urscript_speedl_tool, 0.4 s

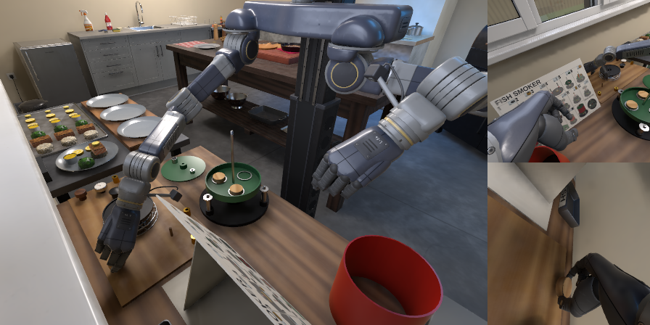R -314 543 380, -49 87 -11, 22 0 -98, 20, tips 15 21 124, 15 69 125, 7 44 68, -10 40 61, -20 39 55. L 155 301 379, -19 93 33, 86 0 50, 9, tips 15 -30 124, 15 -64 126, 6 -44 74, -10 -40 66, -21 -39 60. Base. Camera 582, 0 56 83, 100 0 0

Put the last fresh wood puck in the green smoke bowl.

speedl(in_tool([0.067, -0.112, -0.142, -0.06, 0.00, -0.08]), a=5) # right
rq_move(240) # right
set_thumb([0.000, 0.000, 0.000]) # right
set_index([0.000, 0.000, 0.000]) # right
set_middle([0.000, 0.000, -0.011]) # right
set_ring([0.000, 0.001, -0.008]) # right
set_little([-0.001, 0.001, -0.005]) # right
speedl(in_tool([0.001, 0.000, 0.000, 0.00, 0.00, 0.00]), a=5) # left
rq_move(231) # left
set_thumb([0.000, 0.000, 0.000]) # left
set_index([0.000, 0.000, 0.000]) # left
set_middle([0.000, 0.000, 0.000]) # left
set_ring([0.000, 0.000, 0.000]) # left
set_little([0.000, 0.000, 0.000]) # left
set_base([0.000, 0.000, 0.000])
